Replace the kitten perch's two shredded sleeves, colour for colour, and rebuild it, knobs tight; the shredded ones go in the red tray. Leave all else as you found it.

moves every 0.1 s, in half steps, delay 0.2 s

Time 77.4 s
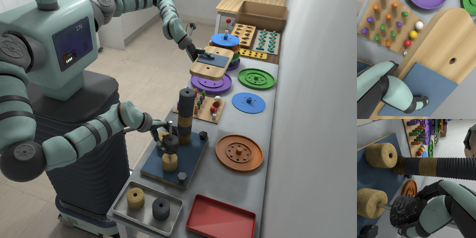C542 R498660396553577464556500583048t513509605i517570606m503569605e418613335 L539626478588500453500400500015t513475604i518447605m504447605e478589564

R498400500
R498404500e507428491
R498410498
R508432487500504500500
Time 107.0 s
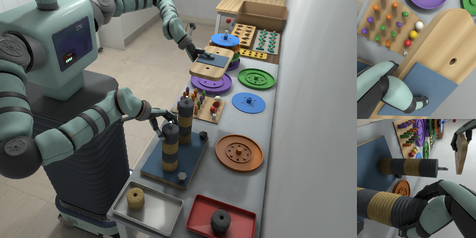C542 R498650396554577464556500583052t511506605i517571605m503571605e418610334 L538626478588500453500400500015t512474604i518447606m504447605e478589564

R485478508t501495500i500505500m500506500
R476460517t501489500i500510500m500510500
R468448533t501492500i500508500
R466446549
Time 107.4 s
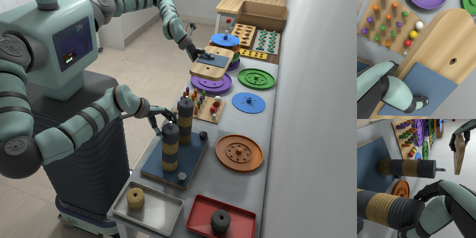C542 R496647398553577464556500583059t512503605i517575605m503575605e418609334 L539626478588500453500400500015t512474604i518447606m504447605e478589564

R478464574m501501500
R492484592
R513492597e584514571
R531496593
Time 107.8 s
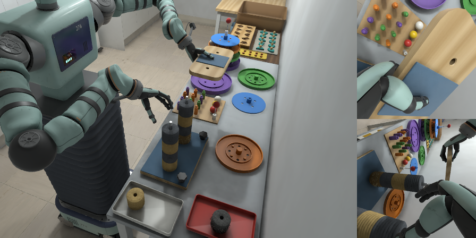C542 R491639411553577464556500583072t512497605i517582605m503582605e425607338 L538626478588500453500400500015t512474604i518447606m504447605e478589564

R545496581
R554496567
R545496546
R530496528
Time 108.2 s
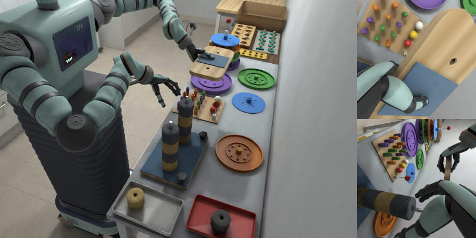C542 R499638430553577464556500583072t512497605i517582605m504582605e442610354 L539626478588500453500400500015t512474604i518447606m504447605e478589564

R514496512
hold
hold
hold
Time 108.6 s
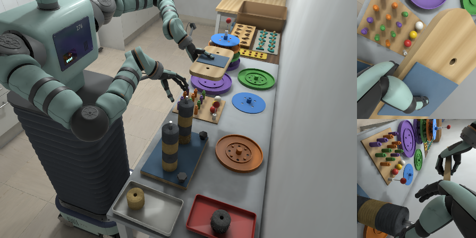C542 R505638436553577464556500583072t512497605i517582605m504582605e448610362 L539626478588500453500400500015t512474604i518447606m504447605e478589564

hold
hold
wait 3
R505512489
R516528484
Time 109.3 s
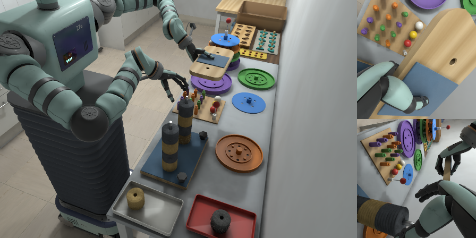C542 R505638436553577464556500583072t512497605i517582605m504582605e448610362 L539626478588500453500400500015t512474604i518447606m504447605e478589564

R520536481
R520536481t500502500i500497500m500498500
R518530483t500508500i500492500m500492500
R513524488t500511500i500488500m500488500
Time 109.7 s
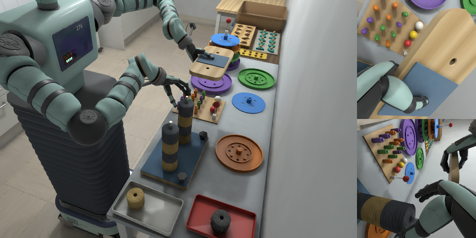C542 R509644433553577464556500583072t512497605i517582605m504582605e446613361 L538626478588500453500400500015t512474604i518447606m504447605e478589564

R505512493t500511500i500489500m500488500
Rt500510500i500496500m500495500
Rt500501500m500500499
Rt501508500i500495500m500498499
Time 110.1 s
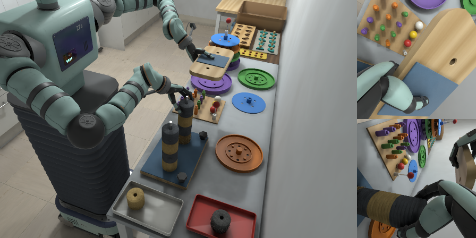C542 R512650431553577464556500583053t513506605i517572605m504571606e445615361 L539626478588500453500400500015t512474604i518447606m504447605e478589564

R498494498t501514499i500490499m500495499
R498476498t501517498i500488499m500494499
R496454499t501518498i500487499m500492499
R496432499i500487499m500492499
R496416501t500517498i500486499
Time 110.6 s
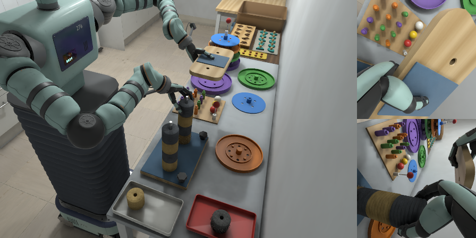C542 R512648431553577464556500583050t513508605i518571605m504571605e445614360 L539626478588500453500400500015t512474604i518447606m504447605e478589564

R496410499
R495416495
R487440478
R478466457
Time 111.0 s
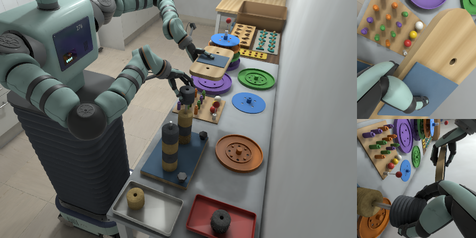C542 R512632431553577464556500583048t513508605i518569605m504569605e448604360 L539626478588500453500400500015t512474604i518447606m504447605e478589564

R471482433
R465492418
R461496410
R461498410
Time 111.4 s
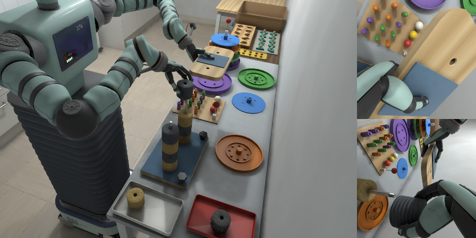C542 R509623422554577464556500583048t513508605i518569606m504569605e443599352 L539626478588500453500400500015t512474604i518447606m504447605e478589564

R462498416
R468498428
R477506451
R487512476
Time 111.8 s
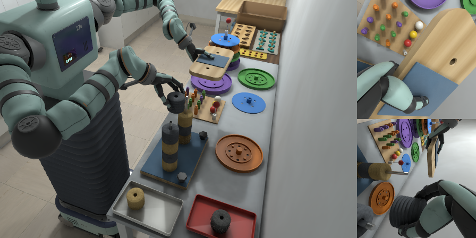C542 R500623401554577465556499583048t513508605i518569606m504569605e424597335 L538626478588500453500400500015t512474604i518447606m504447605e478589564

R495508491
hold
hold
R496498501
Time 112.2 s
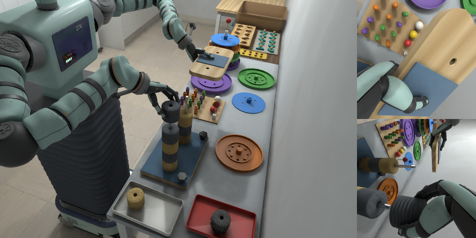C542 R498625396554577464556500583048t513508605i518569606m504569605e420597333 L538626478588500453500400500015t512474604i518447606m504447605e478589564

hold
R496508501
R496518503
R498518500
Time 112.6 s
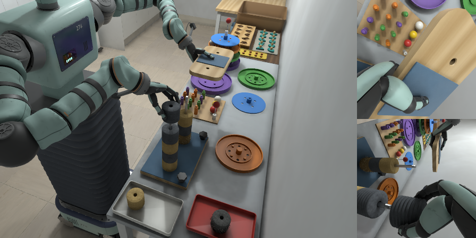C542 R498626396553577464556500583048t513508605i518569606m504569605e420598333 L538626478588500453500400500015t512474604i518447606m504447605e478589564

R498514500
R496512501
R496510501
hold
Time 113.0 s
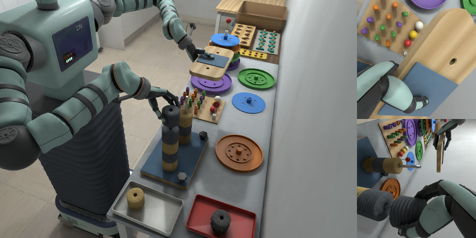C542 R498630396553577464556500583048t513508605i518569606m504569605e420601333 L539626478588500453500400500015t512474604i518447606m504447605e478589564

R498500500
hold
hold
R496510499
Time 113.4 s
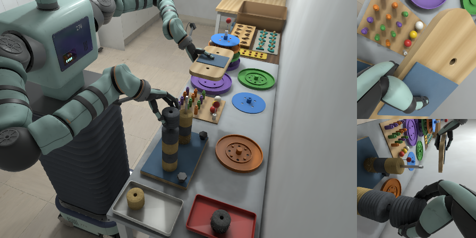C542 R498631396553577464556500583048t513508605i518569606m504569605e420602333 L538626478588500453500400500015t512474604i518447606m504447605e478589564

R498524498
R498528498
R496520499
R496510501
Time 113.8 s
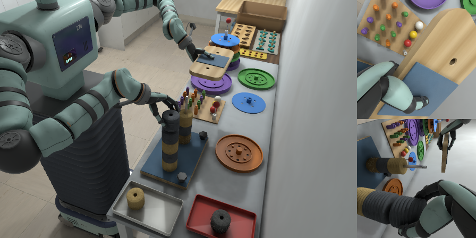C542 R498636396553577464556500583048t513508605i518569606m504569605e419605334 L538626478588500453500400500015t512474604i518447606m504447605e478589564

hold
Rt503518498i499488499
hold
R498500498t502514499i500491499m500496500
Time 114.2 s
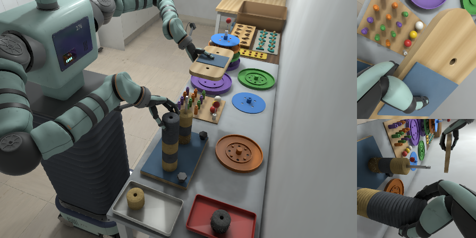C542 R498637396554576464556500583048t512508605i518569606m504569605e419606334 L538626478588500453500400500015t512474604i518447606m504447605e478589564

Rt501505500i500497500m500498500
R498500498498498500500t500499500i501500500m500501500
Rt500499500i501501500m500501500
R498498498500502500500t500499500i501502500m500502500
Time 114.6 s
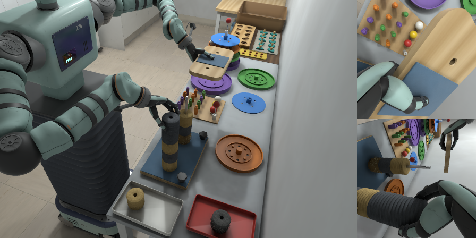C542 R498637396554576464555500583050t512507605i517570605m503570605e419606334 L538626478588500453500400500015t512474604i518447606m504447605e478589564

Rt500498500i500502500m500502500
R494494501t500495500i500506500m500506500
R485480508t501489500i500511500m500510500
R476462515t501492500i500509500
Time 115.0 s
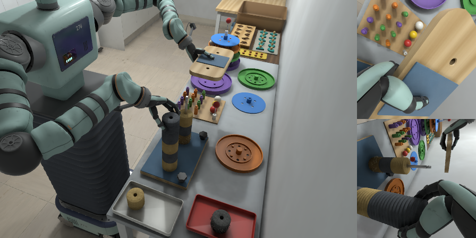C542 R498637396553576464556500583057t511504605i518573606m503573605e419606334 L539626478588500453500400500015t512474604i518447606m504447605e478589564

R469454526t501496500i500504500
R467460539
R475490556
R487522570
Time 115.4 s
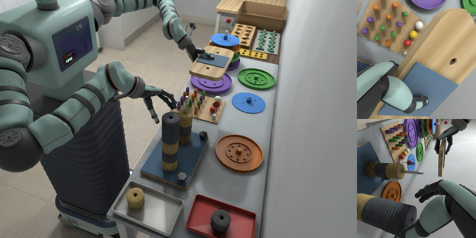C542 R493630401554576464556500583073t512496605i518582606m503581605e420603334 L538626478588500453500400500015t512474604i518447606m504447605e478589564

R501540579
R509546582
R523548576e553542565
R534548570
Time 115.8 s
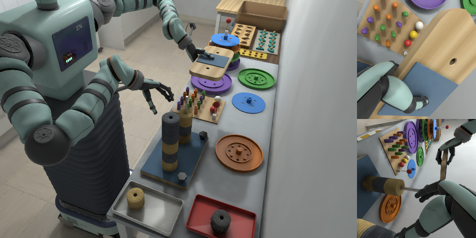C542 R492636416553576464556500583072t513496605i518581606m503582605e431608342 L539626478588500453500400500015t512474604i518447606m504447605e478589564

R545544560
R547540550
R537530535
R523518521
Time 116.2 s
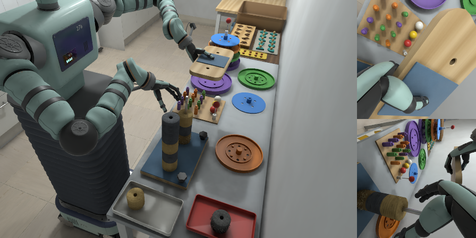C542 R500647431553576463556501583072t513496605i518581606m503582605e441617356 L539626478588500453500400500015t512474604i518447606m504447605e478589564

R509506509
hold
R498498498
hold
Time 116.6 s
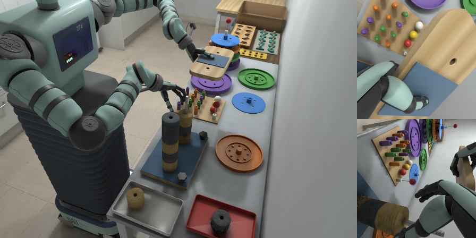C542 R505651436553576464556500583072t513496605i518581606m503582605e444619363 L539626478588500453500400500015t512474604i518447606m504447605e478589564

R500500498
R507512493
R514526486
R520532481 Lt502486495
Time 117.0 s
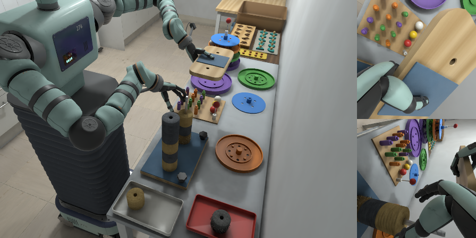C542 R506652435553576464556500583072t513496605i518581606m503582605e444620363 L538626478588500453500400500015t512474604i518447606m504447605e478589564

R520536481t500502500i500498500m500497500
R516532484t500507500i500493500m500492500
R513524488t500511500i500489500m500488500
R507512493t500510500i500490500m500488500
